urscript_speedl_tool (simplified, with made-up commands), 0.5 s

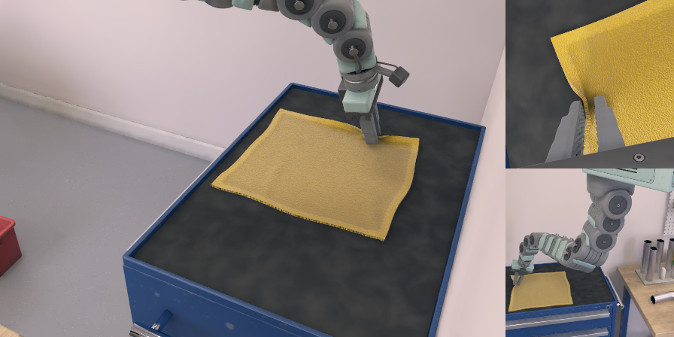R 258 572 934, 32 92 20, -35 32 -88, 14. Camera 1555, 1 58 82, 100 -2 0

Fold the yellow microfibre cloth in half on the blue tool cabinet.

speedl(in_tool([-0.005, 0.018, -0.005, 0.33, -0.02, 0.00]), a=5)
rq_move(242)
